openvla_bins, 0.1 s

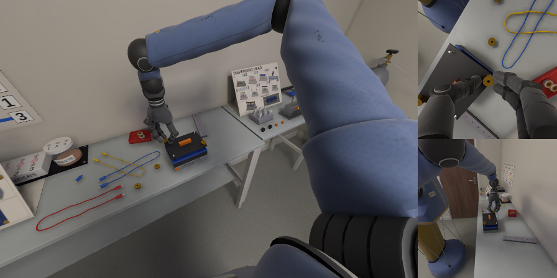R -200 -2 710, 0 75 67, -90 -29 32, 23, tips 0 -24 177, 15 21 178, -15 23 178. Base. Camera 592, 0 -75 -66

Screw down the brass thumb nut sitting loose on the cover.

128 128 129 128 100 103 41 128 128 128 128 129 128 128 128 128 128 128 128
